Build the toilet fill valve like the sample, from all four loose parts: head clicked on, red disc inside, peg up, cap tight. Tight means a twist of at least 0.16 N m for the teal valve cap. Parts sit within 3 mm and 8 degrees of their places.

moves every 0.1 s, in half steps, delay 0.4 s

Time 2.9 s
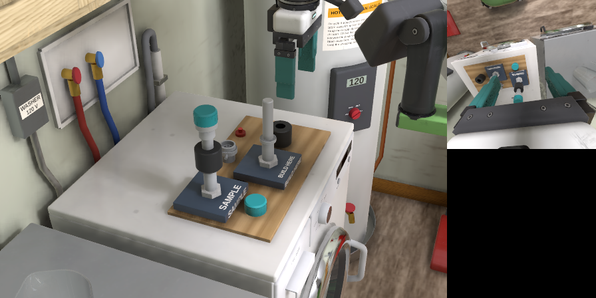C534 R526607460500600500458500409094e567572528

hold
B501504500
B503516500
B505530500
B508542500
B509550500
B510555500
B510554501
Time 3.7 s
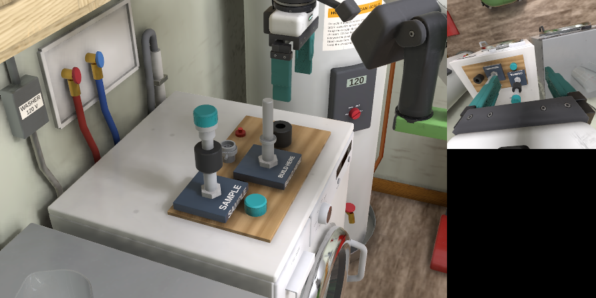C534 R524607456500600500458500409094e566572525

B509549501
B507539500
B505526500
hold
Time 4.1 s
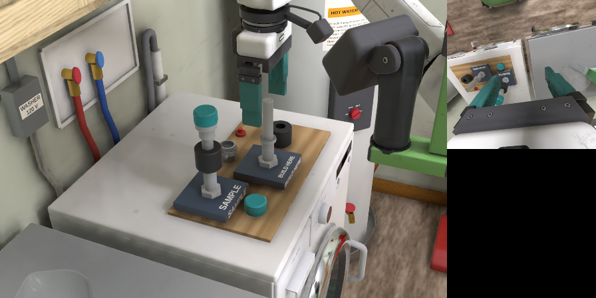C534 R511606437500600500458500409094e553572508

hold
hold
hold
hold
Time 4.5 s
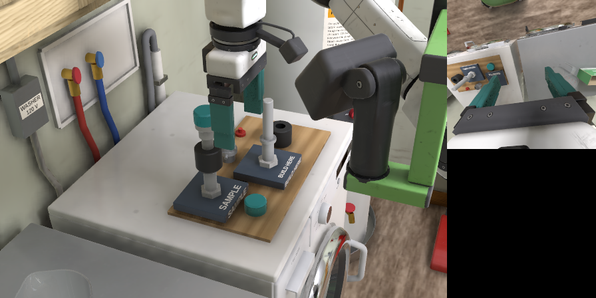C534 R502607425500600500458500409094e543572494

hold
hold
R506502522 B500500500
R511506550500500500486
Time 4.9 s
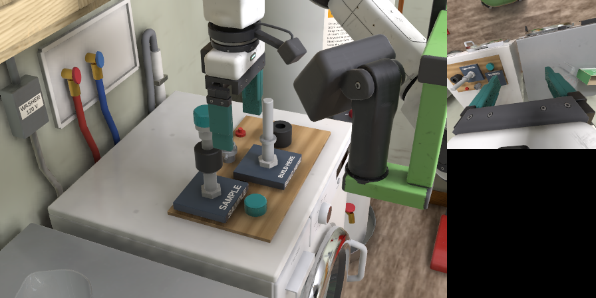C534 R502607425500600500458500409094e543572493

R516514585500502500500
R520520610500508500500e592526552
R526524625500530500500e622508548
R527526630500554500500e626506537
R527530630500574500500e618512528
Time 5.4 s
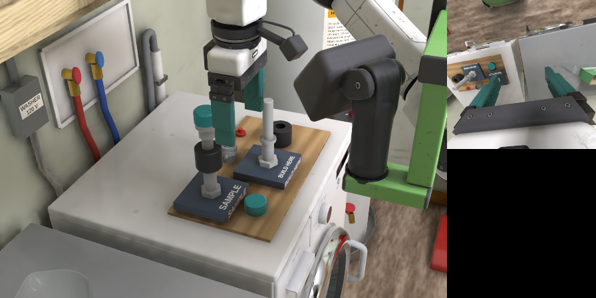C534 R503607430500600500458500409094e546574496

R525532629501584498500
R525534629503588499500
R525538627502588501500
R525540627500590500500
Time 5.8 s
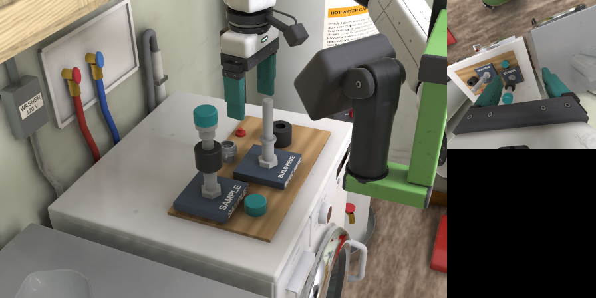C534 R508612455500600499441499419080e569578506

R523544626500590500500
R524548624502588501500
R525552622503588499500
R524556620501588498500
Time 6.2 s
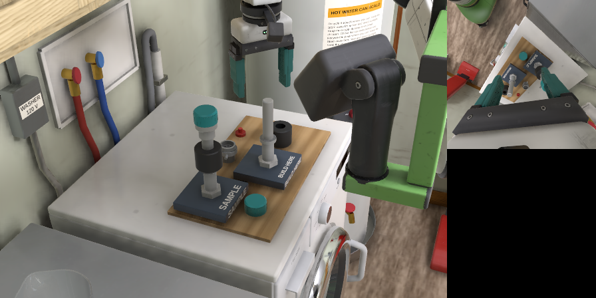C534 R514620482500600500405500469080e589581508

R522562616500586500500
R520570610502574501500
R519576605502558501500
R518586598502534501500
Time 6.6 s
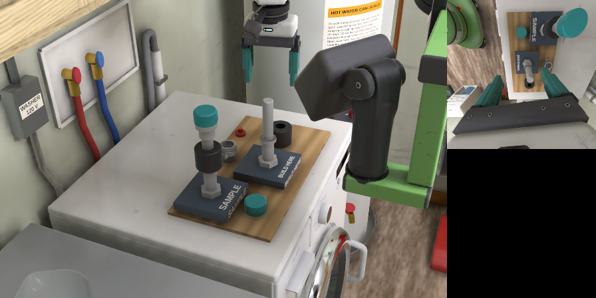C534 R519630508500600500406500533080e600586509

R516596590502516501500
R511604570
R508602551
R502584529
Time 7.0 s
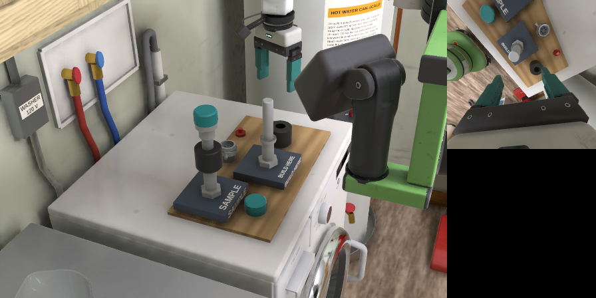C534 R524644531500600499437501577080e603593510

R499562513
R498538503
R499520502
hold
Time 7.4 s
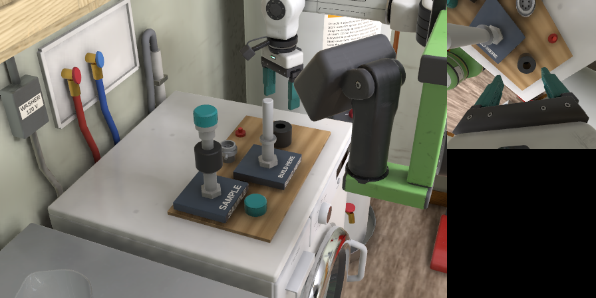C534 R527665547500600499443501582080e602604512

hold
hold
hold
hold
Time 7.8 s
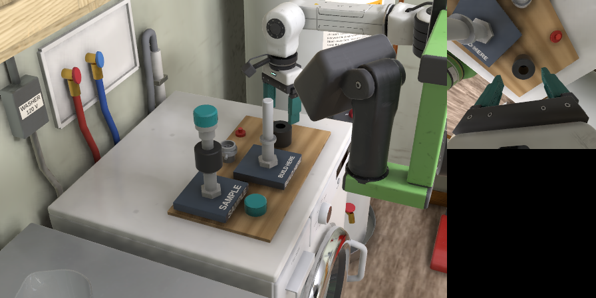C534 R528674549500600500442500582080e601610512

R499526502
R497550505
R497562505
R499552502
R500534500
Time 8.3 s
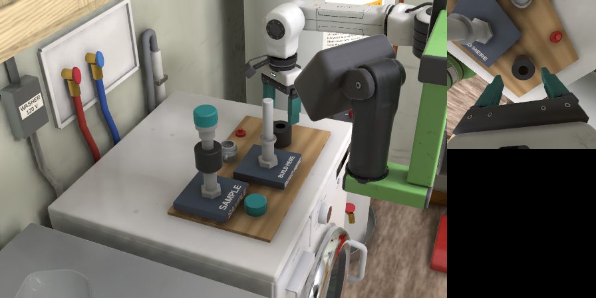C534 R527675549500600500442500582080e601610512

R501516498
R500504500
hold
hold
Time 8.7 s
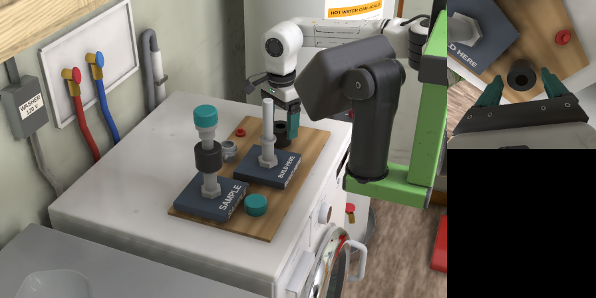C534 R527687550500600500442500582080e600616512

hold
hold
R500500500500500500467
hold
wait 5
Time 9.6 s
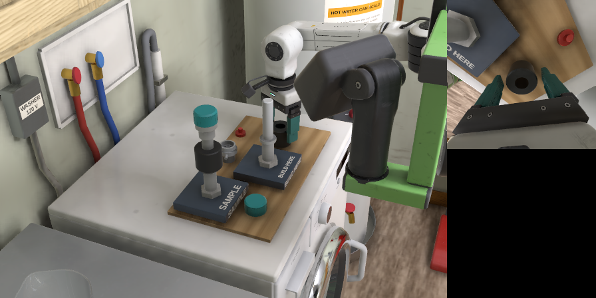C534 R527688550500600500442500582080e600617512

hold
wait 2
R501494498500500500490
R501478498500502500490
R498454499
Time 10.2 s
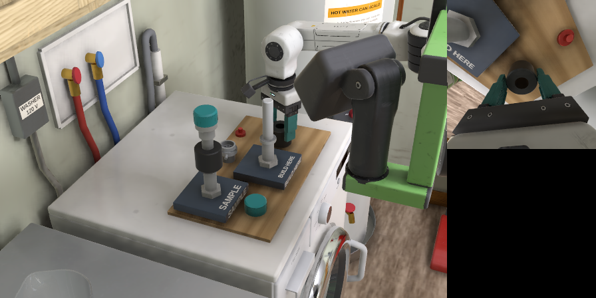C534 R527688550500600500442500582058e600617512

R499420497500510500500
R499394493500518500500
R497378489500530500500
R494376483498540499500
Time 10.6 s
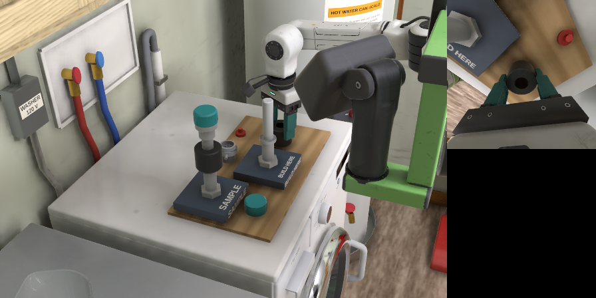C534 R527686549500600500443500582057e600616512

R491376472498544499500
R489378462500544500500
R485386445500546500500
R479400431500546500500
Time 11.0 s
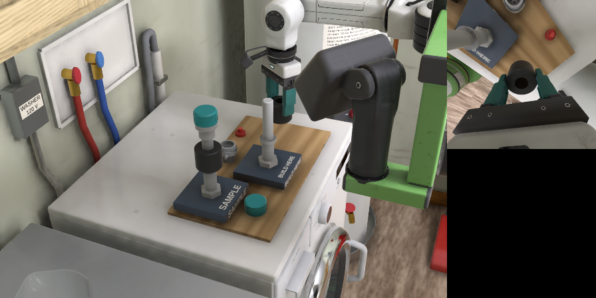C534 R527666548499600500453500588057e601605512

R473432418498542499500
R473462414498536499500
R479494428498528499500
R486512448500522500500
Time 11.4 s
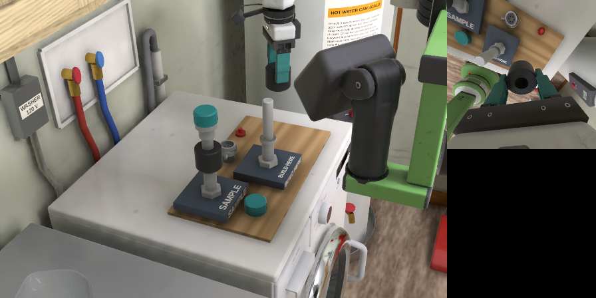C534 R524641540499600500484500599057e601590510

R492516473500514500500
R496510491
R500504500
hold
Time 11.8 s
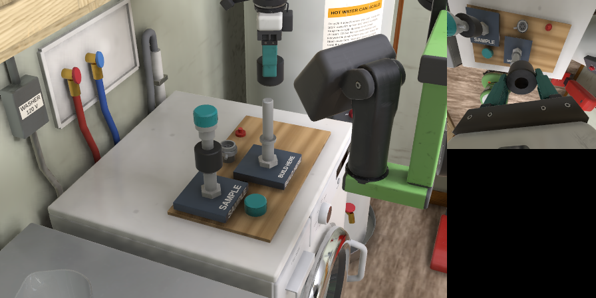C534 R519632524500600500511500599057e599582508

hold
hold
R500512500
R500524500
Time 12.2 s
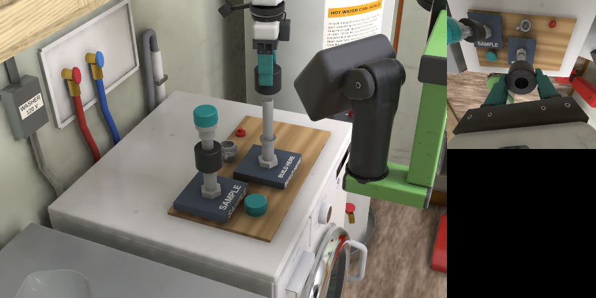C534 R518634520500600500517500599057e599583508

R500530500
R498524499
R498520499
R500522500
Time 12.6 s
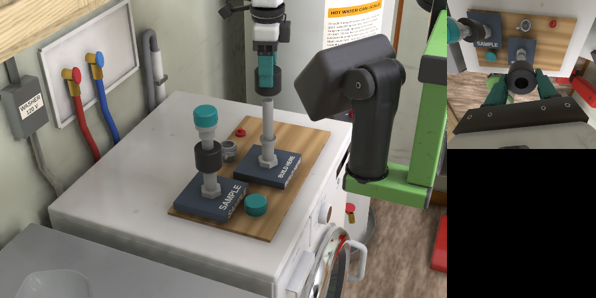C534 R518636520500600500517500599057e599583508

R502534501
R500550500
R501566498
R501576498
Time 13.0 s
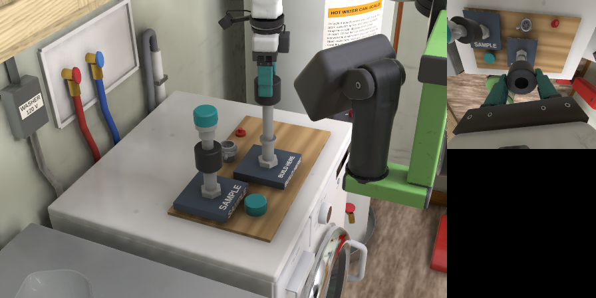C534 R517641520500600500517500599057e599586509

R500572500
R500560500
R500540500
R500522500499500502511
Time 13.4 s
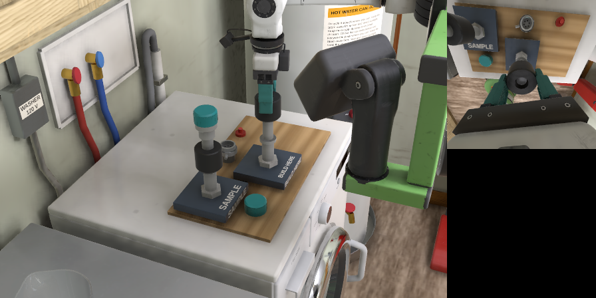C534 R518653520500600500517500599057e599591510

R500510500
hold
hold
hold
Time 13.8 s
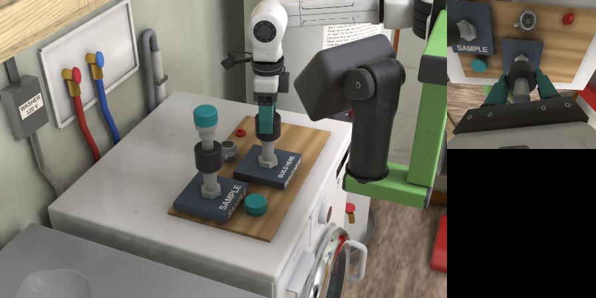C534 R518664520500600500517500599057e599598511

hold
hold
hold
R498482499500508500500
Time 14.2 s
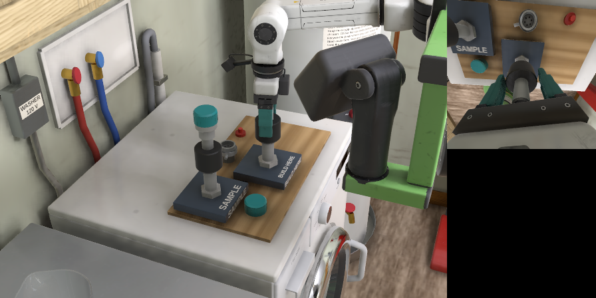C534 R518665521500600500517500599068e600599512

R495466502500518500500
R483452509500528500500
R466454520500536500500
R443480532501544498500
R427518539500550500500
R424554540500554500500
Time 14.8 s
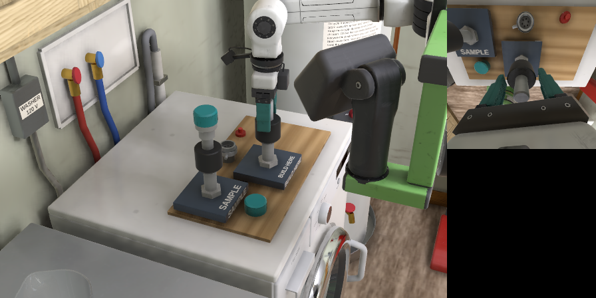C534 R517660521500600500525500597068e599597511

R431576537500556500500
R447584529502554501500
R464580519502546501500
R481566512502536501500
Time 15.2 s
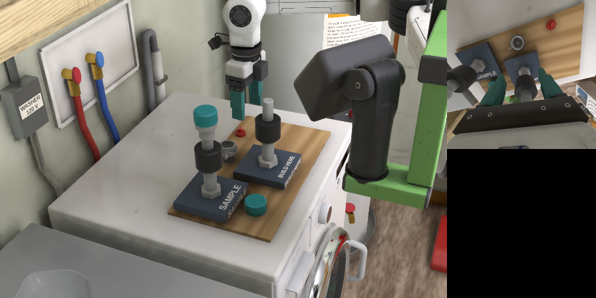C534 R504659528500600500555501583068e588595512

R490550506500526500500
R496530502500514500500
R498514499502506501500
hold
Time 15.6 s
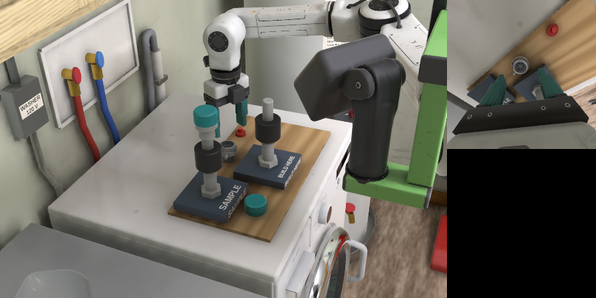C534 R495675533500600499581500559068e574604512

hold
hold
R503518499
R505538498
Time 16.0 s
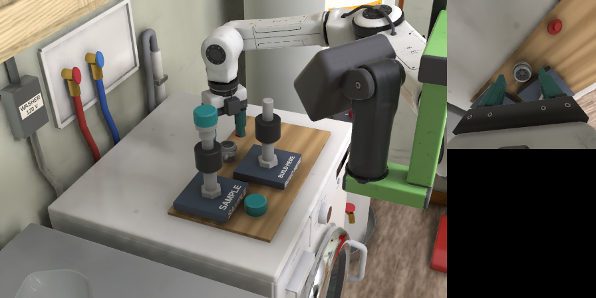C534 R494681534500600500586500551068e572608512

R504546498
R501540498
R500526500
R502514501
